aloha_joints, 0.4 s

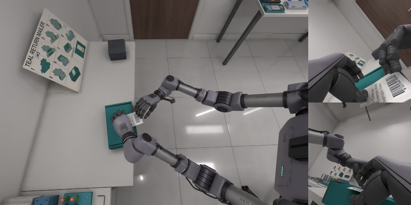R joints 36 0 57 99 -70 -73, 636 -1 879, 14 89 -44, 38 37 85, 36, tips 15 22 124, 23 72 125, 5 72 125, -13 73 121, -33 73 109. L joints 36 -10 75 37 -53 -44, 726 52 893, 45 -37 -82, -63 52 -58, 27, tips 16 -27 124, 22 -69 125, 5 -69 125, -13 -70 121, -33 -70 109. Torso joints 382. Base. Camera 500 231 1667, 13 -38 -91, -92 -39 3
[0.633, -0.169, 1.308, 0.652, -0.930, -0.776, 0.28, 0.016, -0.027, 0.124, 0.022, -0.069, 0.125, 0.005, -0.069, 0.125, -0.013, -0.070, 0.121, -0.033, -0.070, 0.109, 0.635, 0.005, 0.995, 1.724, -1.222, -1.272, 0.37, 0.015, 0.022, 0.124, 0.023, 0.072, 0.125, 0.005, 0.072, 0.125, -0.013, 0.073, 0.121, -0.033, 0.073, 0.109, 0.382, 0.000, 0.000, 0.000]

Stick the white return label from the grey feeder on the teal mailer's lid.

[0.620, -0.166, 1.301, 0.658, -0.926, -0.789, 0.55, 0.012, -0.001, 0.125, 0.023, -0.069, 0.126, 0.005, -0.069, 0.126, -0.013, -0.070, 0.121, -0.033, -0.070, 0.109, 0.705, -0.018, 0.867, 1.723, -1.216, -1.332, 0.37, 0.015, 0.021, 0.124, 0.022, 0.072, 0.125, 0.005, 0.072, 0.125, -0.013, 0.072, 0.121, -0.034, 0.073, 0.109, 0.381, 0.000, 0.000, 0.000]
